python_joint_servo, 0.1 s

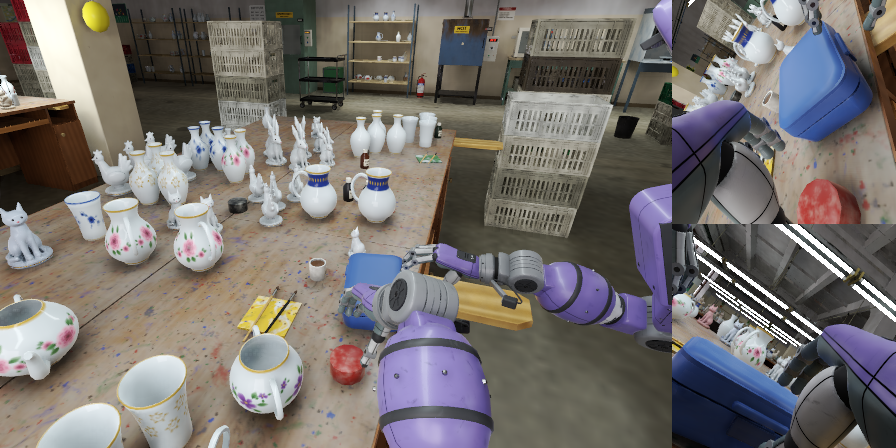R joints 10 30 16 133 -164 30 -161, 492 -310 74, 72 -1 -70, 70 0 72, 57, tips 15 11 125, 21 83 126, 4 83 125, -12 84 122. L joints 95 18 -64 103 42 -69 6, 560 -84 95, 35 4 -94, -45 88 -13, 89, tips 15 5 124, 21 -99 125, 4 -99 125, -12 -100 122. Torso joints 329. Camera 438 394 576, 29 -83 -47, -94 -33 0
right.servo_j([0.176, 0.517, 0.284, 2.321, -2.869, 0.529, -2.814])
right.gripper.move(0.057)
right.move_thumb(0.015, 0.011, 0.125)
right.move_index(0.021, 0.083, 0.126)
right.move_middle(0.004, 0.083, 0.125)
right.move_ring(-0.012, 0.084, 0.122)
left.servo_j([1.658, 0.314, -1.108, 1.798, 0.725, -1.210, 0.101])
left.gripper.move(0.089)
left.move_thumb(0.015, 0.005, 0.124)
left.move_index(0.021, -0.099, 0.125)
left.move_middle(0.004, -0.099, 0.125)
left.move_ring(-0.012, -0.100, 0.122)
torso.move(0.329)

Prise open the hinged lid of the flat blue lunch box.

right.servo_j([0.182, 0.453, 0.273, 2.267, -2.868, 0.400, -2.880])
right.move_ring(-0.012, 0.083, 0.122)
left.servo_j([1.619, 0.320, -1.125, 1.776, 0.694, -1.163, 0.088])
left.move_ring(-0.013, -0.100, 0.122)
